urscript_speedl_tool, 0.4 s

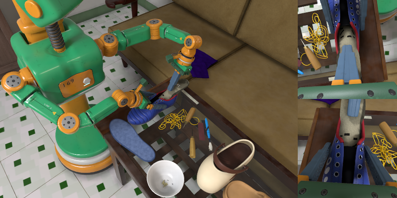R 47 780 643, 66 60 45, 56 0 -83, 73. L 101 727 674, -32 93 -19, -54 -1 84, 0. Camera 1273, 0 77 64, 100 -1 0

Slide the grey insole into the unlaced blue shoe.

speedl(in_tool([0.000, 0.000, 0.000, 0.00, 0.00, 0.00]), a=5) # right
rq_move(52) # right
speedl(in_tool([-0.024, -0.001, 0.100, 0.00, 0.07, -0.02]), a=5) # left
rq_move(255) # left
